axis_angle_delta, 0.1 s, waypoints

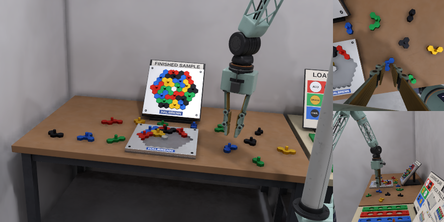R 479 377 88, 1 2 -100, -32 -95 -2, 26. Base. Camera -824 518 609, 94 9 -34, 11 -99 5

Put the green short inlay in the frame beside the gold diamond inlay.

position: -3.4 -4.7 -0.2; rotation: -0.58 0.35 -0.74 1.9
base: 0.0 0.0 0.0
